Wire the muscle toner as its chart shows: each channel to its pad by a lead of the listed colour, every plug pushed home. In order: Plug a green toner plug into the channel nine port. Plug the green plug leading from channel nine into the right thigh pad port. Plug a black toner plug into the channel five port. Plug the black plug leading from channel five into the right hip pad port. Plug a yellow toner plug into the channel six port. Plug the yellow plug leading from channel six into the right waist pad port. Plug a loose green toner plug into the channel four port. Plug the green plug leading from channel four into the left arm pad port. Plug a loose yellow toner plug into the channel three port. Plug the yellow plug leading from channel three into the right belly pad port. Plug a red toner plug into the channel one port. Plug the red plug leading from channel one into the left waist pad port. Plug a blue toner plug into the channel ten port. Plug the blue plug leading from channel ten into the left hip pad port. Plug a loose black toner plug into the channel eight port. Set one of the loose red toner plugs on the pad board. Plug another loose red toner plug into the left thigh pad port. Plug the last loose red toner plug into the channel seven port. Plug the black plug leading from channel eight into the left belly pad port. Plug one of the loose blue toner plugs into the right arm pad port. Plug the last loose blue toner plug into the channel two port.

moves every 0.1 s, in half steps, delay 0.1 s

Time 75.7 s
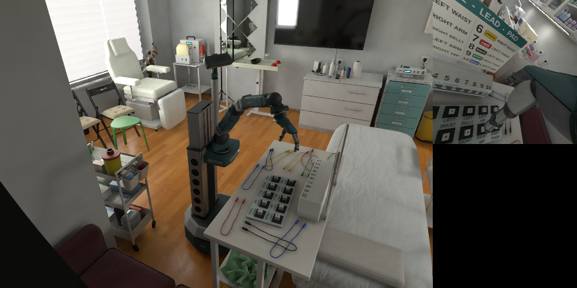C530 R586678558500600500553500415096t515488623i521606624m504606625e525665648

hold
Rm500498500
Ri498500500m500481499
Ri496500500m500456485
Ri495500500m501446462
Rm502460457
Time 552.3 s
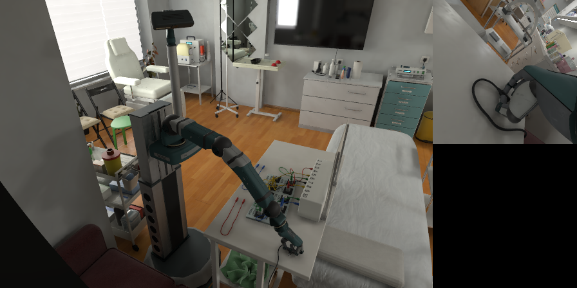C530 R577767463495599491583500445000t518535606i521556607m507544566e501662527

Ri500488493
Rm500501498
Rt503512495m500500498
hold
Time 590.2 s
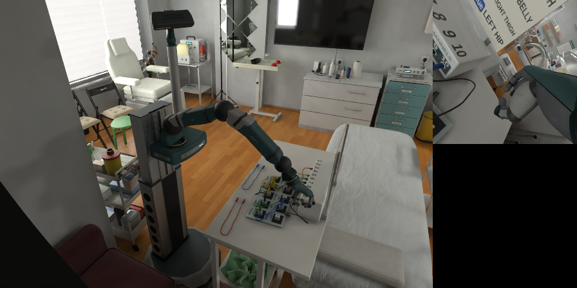C530 R590727489493599488593502463008t518530606i518564608m506543574e502626541

R473510438517542487500
R483526465509524492500
R495532485
R498524496
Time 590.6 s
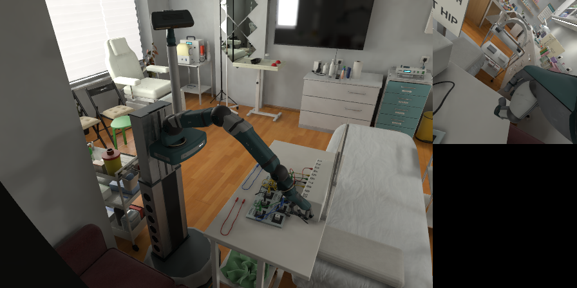C530 R586730479500600501580500441008t518530606i518564608m506543574e501630536

hold
hold
hold
hold
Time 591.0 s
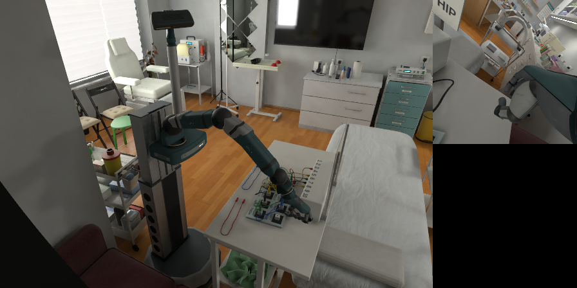C530 R586732479500600500581500441008t518530606i518564608m506543574e501630536

hold
Rt500497504i498505507
Rt500486514i497518516
Rt499471518i496532516
Rt498465511i500531507
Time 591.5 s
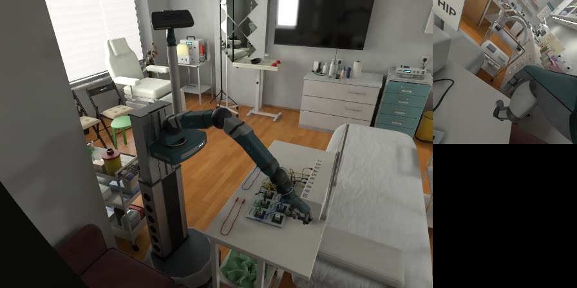C530 R586732479500600500581500441033t518515621i514585625m506543574e501630536

Rt499477504
Rt499487499i502508498
hold
Rt499496499i500502500
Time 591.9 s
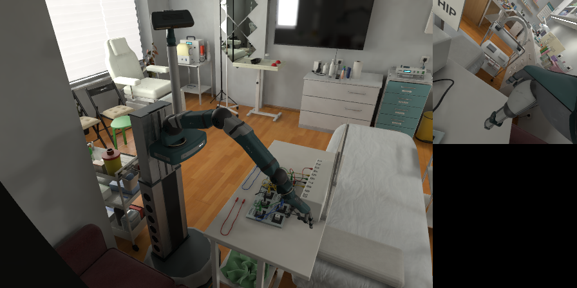C530 R586732479500600500581500441068t516490624i516604624m506543574e501630536

Ri500502500
hold
R499500502503504499500t500507501i500489501
R499502506513514498500t500511501i500488501
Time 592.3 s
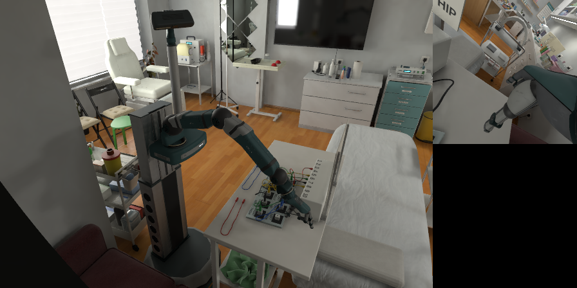C530 R586732479500600501580500440067t515490624i516602625m506543574e501630536

R495502513524528498500t500515501i500486501
R492504518533542498500t500512500i500487500
R491504523540554498500t499512500i499487500
R490506525541558501500t500513500i500489500
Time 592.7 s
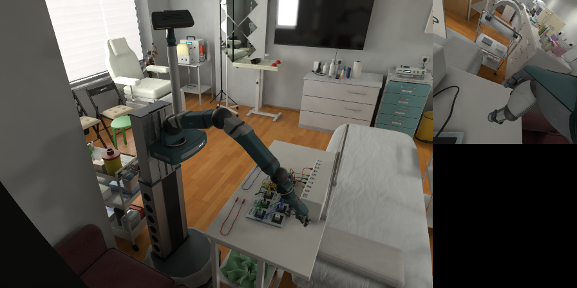C530 R585733483505597523560515421041t515507624i515583625m506543574e502631536

R489506526538560501500t500512500i500488500
R489504526537562503500t500510500i500495500
R488504525535564504500t500508500i500495500
R488504525533564507500t500500499i500496500
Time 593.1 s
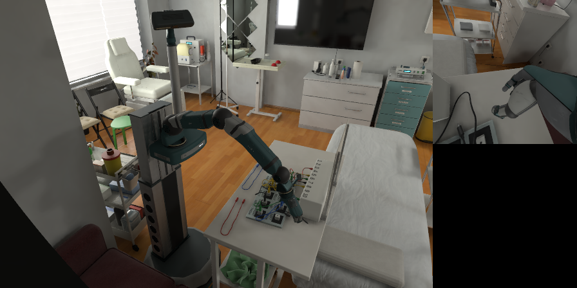C530 R583734490520588543519540410023t515520625i515574625m506543574e502631537

R489504526531564511500t501504499i501490499m500500498
R490504525526562511500t500501500i500498500m500501500
R492508526522556510500t500506500i500496499m500501499
R500518528516538509500t499500500i499504500m500500501
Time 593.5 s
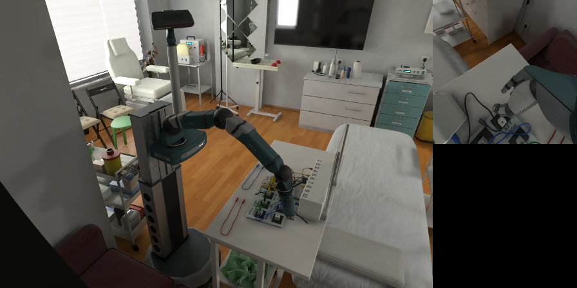C530 R581734495533581548481556419018t516522624i516568625m506543573e503632538

R509530528508522507500m500500501
R512532523505508503500t500498500
R511528518502500501500
R506516510
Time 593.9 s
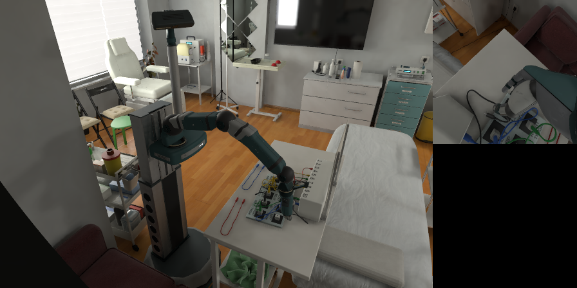C530 R584741501537580548468559426020t515522624i515571625m506544574e506637539

R502506504
hold
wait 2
R505510507500498500500t500504500i500496500
R510520515500496500500t501508499i501493499m500500499
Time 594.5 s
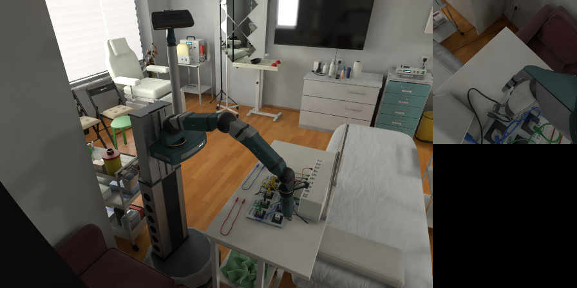C530 R584742501537580548468559426020t515522624i515571625m506544574e507638540

R513524517500496500500t500503500i500497500m500500501
R512520516500496500500t500510498i501490498m500500499
R507512511t499498501i499502501m500500501
R502504504t501509498i501491498m500500498
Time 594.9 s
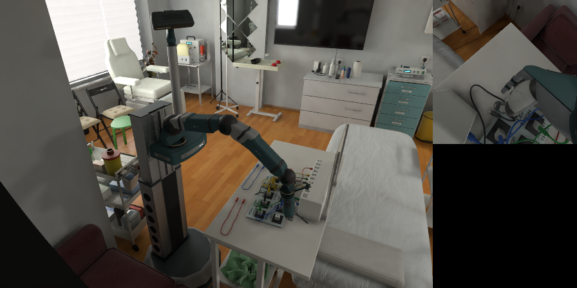C530 R586746505535580549470559425007t515531623i516563624m506543574e509641541

Rt500496501i499504501m500500501
Rt500502501i500498501
Rm500500501
R500500500t500503500i500496500
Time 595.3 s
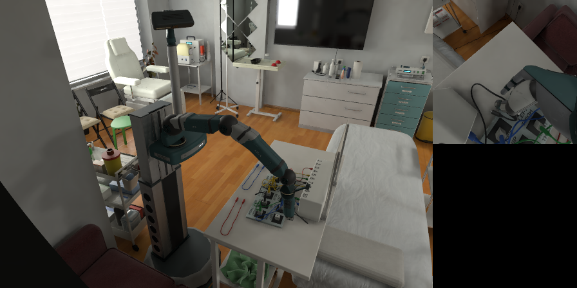C530 R587746505535580549470559425008t515530624i516564626m506543574e509642541

Rt500505500i500494500
Ri500494500
Rt500504500i501494500
Rt500504500i501494500
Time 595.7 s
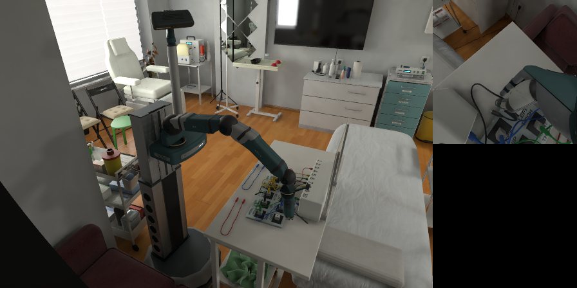C530 R587746505535580549470559425000t516535624i516557626m506543574e509642541

Rt500504500i501494499
Rt500504500i501493498
Rt500505500i501494498
Rt500506500
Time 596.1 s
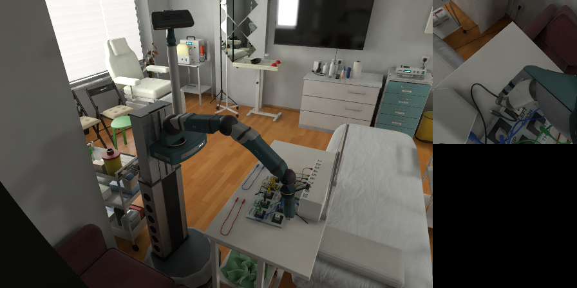C530 R587746505535580549470559425000t516538625i517553626m506543574e509642541

Rt500509497i501491497
Rt502523490i504477490m500500497
Rt504534482i507466481
Rt505538480i508464479m500500497
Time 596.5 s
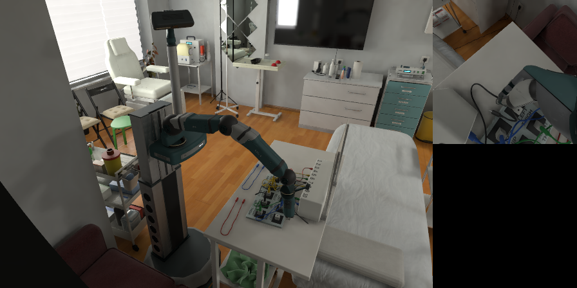C530 R587746505535580549470559425000t515538625i517551625m506543573e509642541

Rm500500497
Rt506534481m500500497
Rt510532483i506473481m500500497
Rt510522488i504483487m500500497
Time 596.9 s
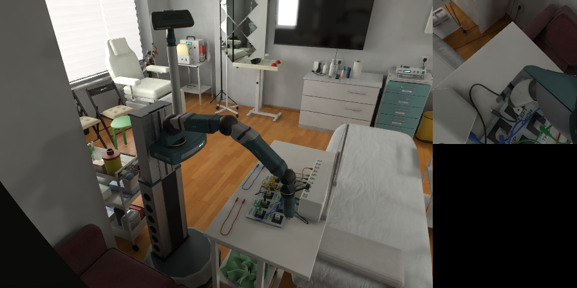C530 R587746505535580549470559425000t509554618i520533618m506544569e509642541

Rt510521489i504485489m500500497
R498492499t510521489m500500497
R498470496498498499500i503485489m500500497
R498448492498494499500m500500497
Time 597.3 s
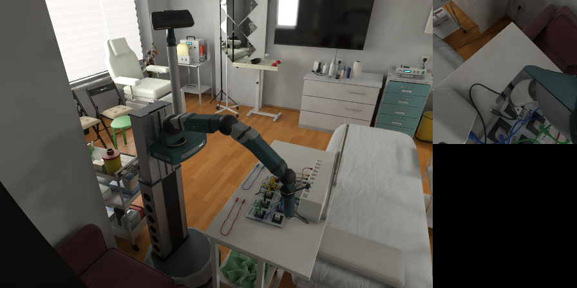C530 R586744505535580549471559425000t509555618i520533618m506546567e508639541

R496436491497492498500i504484488m500500497
R496434491497492498500
R496434491498494499500t507490505i498515507m500498499
R496434491498494499500t506489505i498516507m500497502
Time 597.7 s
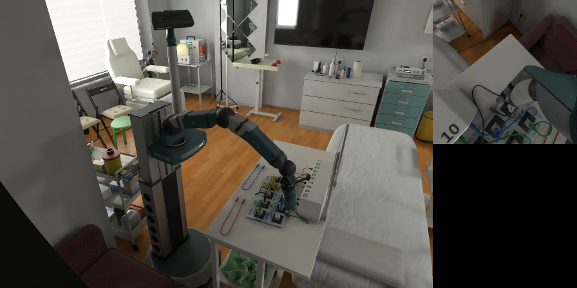C530 R586730503534580549476558422000t508553619i519537620m506546566e505630542

R496434491498494499500t506488504i498516506m500497504
R496436491498492499500t506491503m500499506
R495446493498494499500i499510504m500500505
R499458495498496499500t506495502i500509503
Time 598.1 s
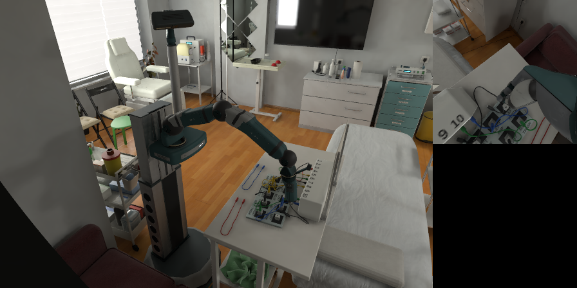C530 R585717501532581549480557420000t508548621i519542622m506544571e502622543

R499478497
R501494498500498500500t505497502i500507503
R500500500t505497502i501507503m500500498
Rm500500497
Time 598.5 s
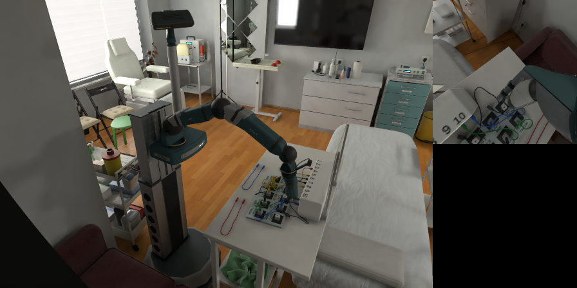C530 R585714500532581549481556420000t508549621i519543623m506544572e501621543

Rt504494502i501508503m500500498
Rm500500501
Rt503494502m500500502
Rt503496501
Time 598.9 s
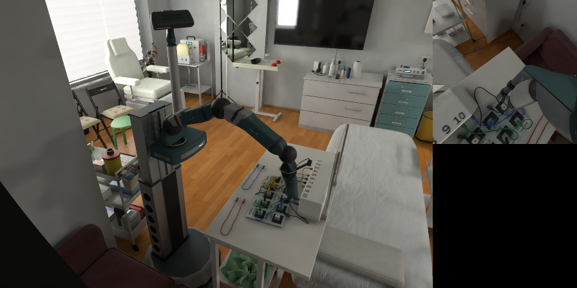C530 R585714500532581549481556420000t509547621i520546624m506544571e501621543

Ri501505502
Rt503497501i501503501
Rt502499500i501504501m500500499
Rt501494502i501512504m500499506
Rt498473505i502531505m499504525
Rt500458505i503547502m498527547
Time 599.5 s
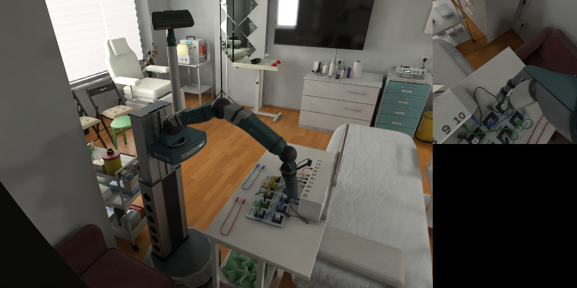C530 R585714500532581549481556420000t510543622i521555627m506543576e501621543

Rt502450499i502545497m499551544
Rt504464496m499556525
Rt504481496i499513496m500536506
Rm500517499
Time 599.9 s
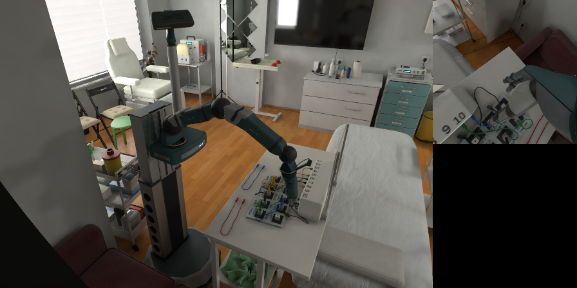C530 R585714500532581549481556420094t512491623i524603625m504596626e501621543

Ri499503499
Rt501499500m500502500
Rt501500500i499502499
R500504500t501514502i499493501m500491500
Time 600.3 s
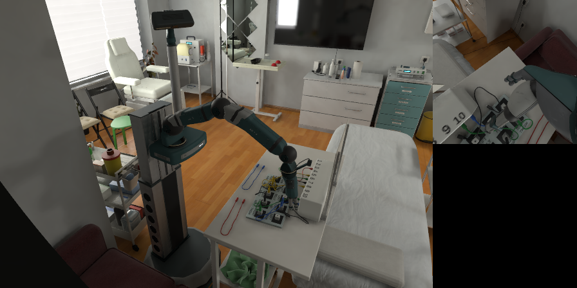C530 R585714500532581549481556420096t514487622i522606624m504606625e501621543

R498520499500504500500t501518502i499486501m500488500
R495534497502506501500t501516501i499485501m500488500
R493542496502508501500t500513500i500488500m500488500
R495542497502508501500t500513500i500489500m500488500
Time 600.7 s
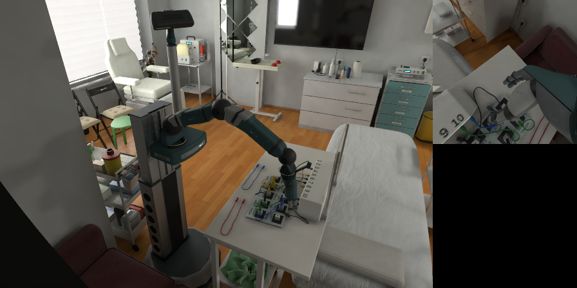C530 R584719500533581549479557421072t515505624i521590626m504593625e502624542

R494544499502508501500t500513500i500489500m500488500
R494542499502508501500t500512500i500488500m500488500
R494544499502508501500t500510500i500488500m500488500
R495542497502508501500t500499500i500499500m500499500
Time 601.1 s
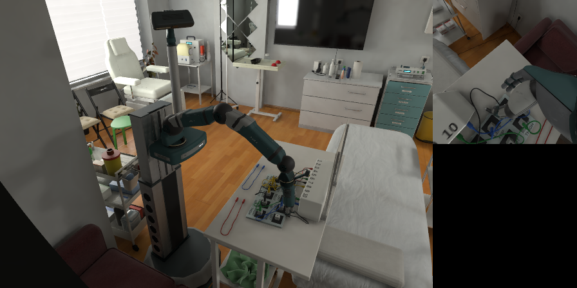C530 R583728500535580548474558423041t515520624i521576626m504577625e503628540

R495542497502508501500t501506499i500495499m500498500
R495540497502506501500t500502500i500497500m500495500
R497540501502504501500t501508499i500492499m500496499
R501536505502504501500t501516496i499487497m500493498
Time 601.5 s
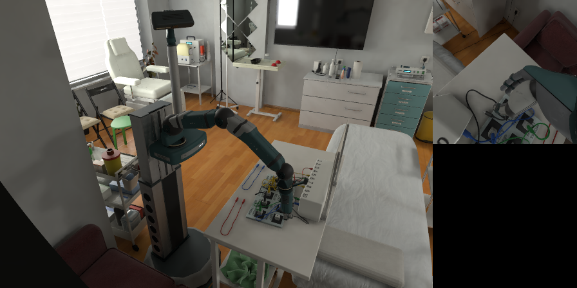C530 R582736499537580548469559425033t515524624i521571625m504573625e505633539

R504532509t500504500i500497500m500498500
R506526510500500500500t500508498i500496499m500496500
R507524511500498500500t499490502i500507501m500501501
R509522512500498500500i500506501
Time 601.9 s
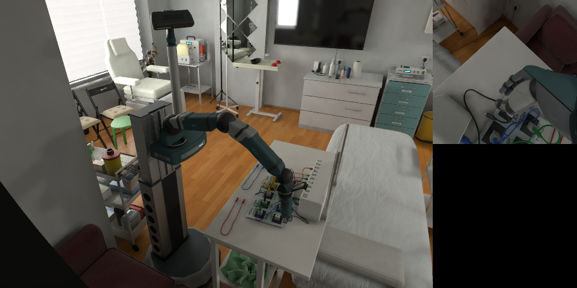C530 R583744501537580548468559426015t516534622i521562624m504567624e507638539

R509522512500498500500
R509520512500496500500
R509518512
R507518511500498500500
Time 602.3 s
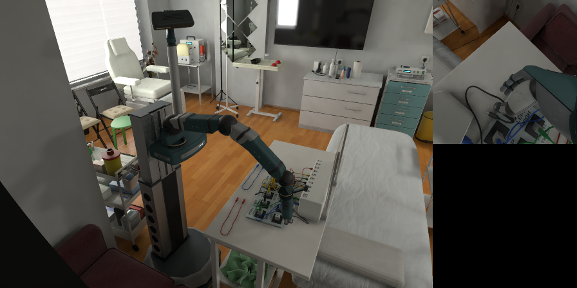C530 R585748504535580549470559425029t515524624i521569625m504569625e508642540

R505510507
R501504503
hold
Rt500505500i500496500m500496500
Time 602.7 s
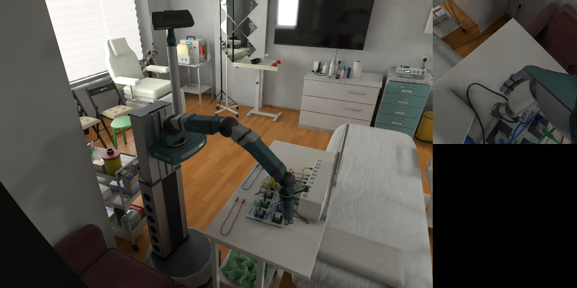C530 R586750505535580549470559425029t515524624i521569625m504569625e509643541

hold
Ri500495500m500496500
Rt500504500i500495500m500496500
Ri500495500m500496500
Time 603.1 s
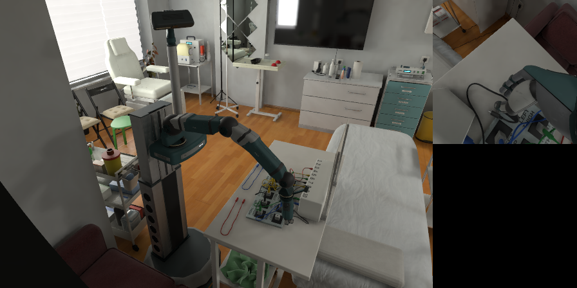C530 R586750505535580549470559425020t515529624i521564625m504565625e509643541

Rt500503500i500495500m500495500
Rt500504500i500495500m500495500
Ri500495500m500495500
Rt500504500i500495500m500495500
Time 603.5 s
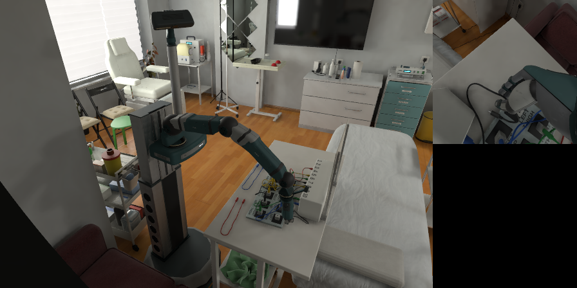C530 R586750505535580549470559425010t515533624i521558625m504559625e509643541

Rt500504500i500495500m500495500
Rt500504500i500495500m500495500
Rt500504500m500496500
Rt500504500i500497499m500496500
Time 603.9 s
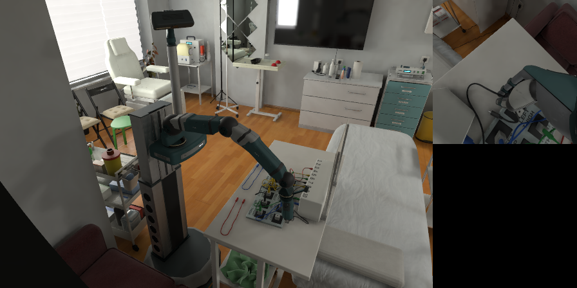C530 R586750505535580549470559425000t515538624i521552626m504553625e509643541

Rt500504500i500495499m500495500
R500494500t500505500
R499474497498496499500t500506500m500497500
R498454492497494498500
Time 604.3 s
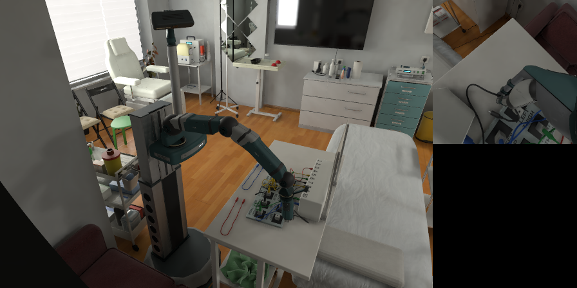C530 R586749505535580549470559425000t515540625i521550626m504548626e508642541

R496442491497494498500t500505499i500498499
R496438491498494499500t501513495i499490497m500495497
R496438491498492499500t502523490i498484493m501491495
R494438490497492498500t503527486i497481491m501489494
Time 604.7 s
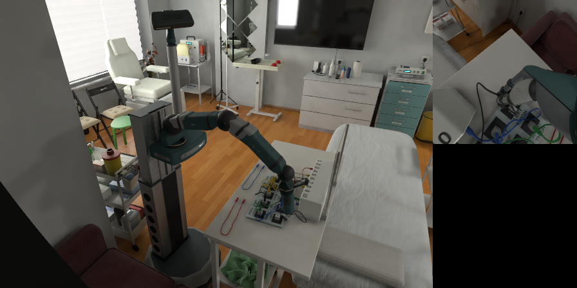C530 R585737503534580549475558422000t515543625i522550625m504548626e506632541

R494438490497494498500t503526487
R496440491498494499500i499481491m500493496
R498448492498494499500
R499460495498494499500
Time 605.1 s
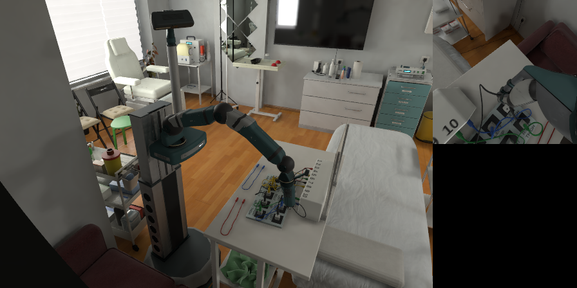C530 R584724501533581549480557420000t515545624i522550625m504544624e502624542

R498478496
hold
hold
hold
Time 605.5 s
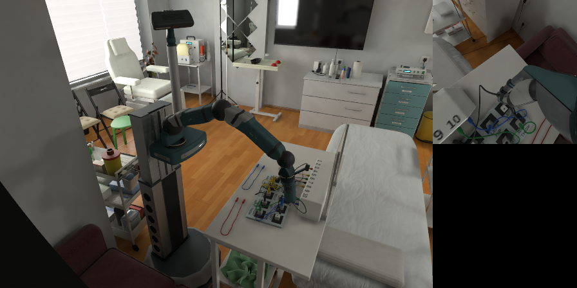C530 R583720500532581549482556419000t514545624i522550626m503544624e502623542

hold
hold
hold
hold
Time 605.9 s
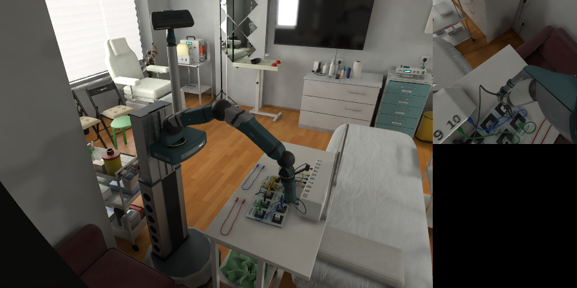C530 R584720500532581549482556419000t514545624i522550626m503544624e502623542

hold
hold
hold
hold
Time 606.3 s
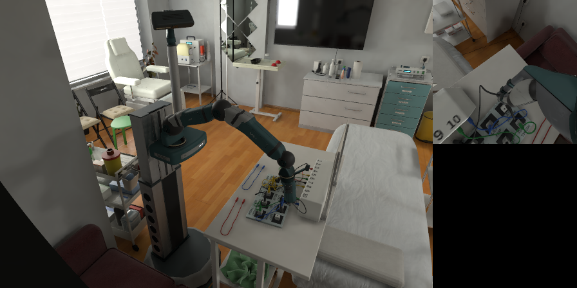C530 R584720500532581549482556419000t514545624i522550626m503544624e502623542

R501480505498494499500
R501458510495486497500
R499438513493480496500
R500428516491476495500
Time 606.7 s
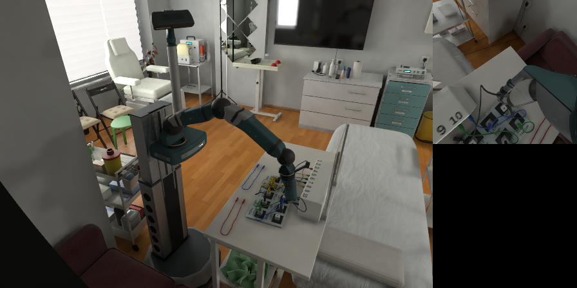C530 R584715502530582549488555417000t514545624i522550626m503544624e500617544

R501422519491474495500
R501418519490472497500
R502418517489470496500
R502418517487470495500
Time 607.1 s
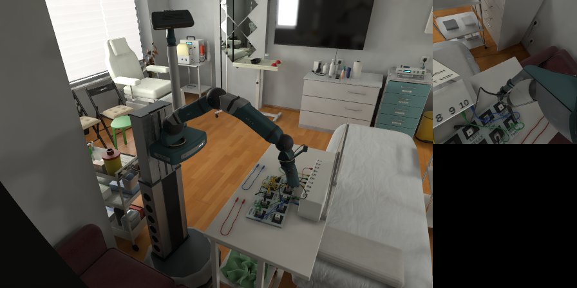C530 R583698505523584549507548413000t514545624i522550626m503544624e494607549

R503418515487470495500
R502420513487470495500
R502422508482468494500
R503422506481466493500
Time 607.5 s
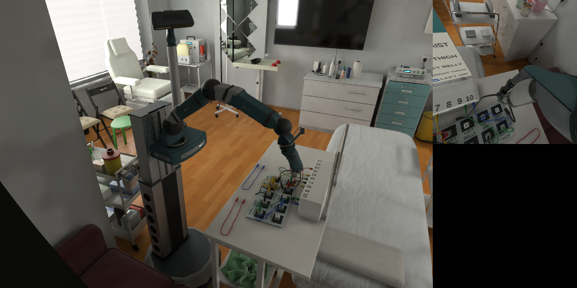C530 R583681508516588544529538412000t514545624i522550626m503544624e489599553

R504422505481466493500
R503424502481468493500
R503426499478468494500
R501426494477468496500
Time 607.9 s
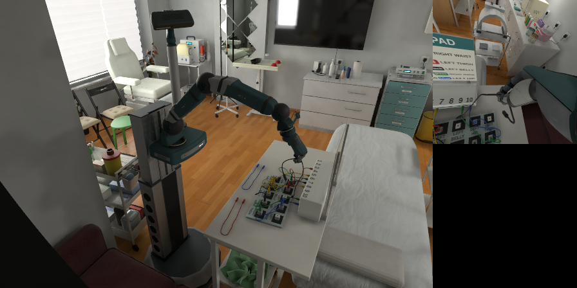C530 R584664508511594533552523418000t514545624i522550626m503544624e484594556

R499434478477470496500
R494446462476474498500
R490462450479478500500
R486474444481484501500
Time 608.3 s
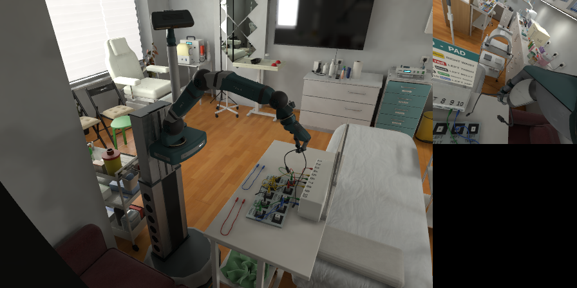C530 R583652502507598518569508428000t514545624i522550626m503544624e481592556

R481484441483488502500
R477490440486492504500
R473496443489494503500
R470500448489494503500
